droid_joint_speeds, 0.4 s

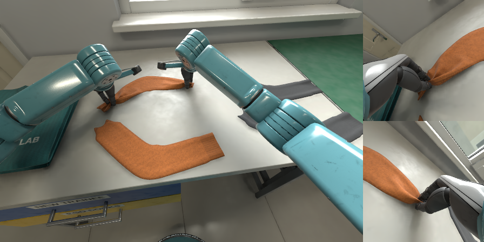R joints 82 1 -54 67 19 -85 53, 702 -23 816, 4 0 -100, 99 -10 4, 2, tips 15 33 126, 22 50 126, 4 50 126. L joints 79 36 -60 104 29 -113 92, 604 254 817, 3 4 -100, -68 -74 -5, 1, tips 15 -34 126, 21 -50 125, 4 -50 126. Torso joints 150. Base. Head 0 52. Camera 216 0 1193, 62 0 -79, 0 -100 0

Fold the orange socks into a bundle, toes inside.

[0.04, 0.00, 0.03, 0.04, 0.02, -0.07, -0.02, 1.00, 0.005, 0.048, -0.014, -0.005, -0.028, -0.011, 0.000, -0.007, -0.007, 0.05, 0.00, 0.04, 0.03, 0.04, -0.07, -0.02, 1.00, 0.005, -0.043, -0.016, -0.004, 0.027, -0.013, -0.001, 0.010, -0.007, 0.000, 0.000, 0.000, 0.000, 0.00, 0.00]
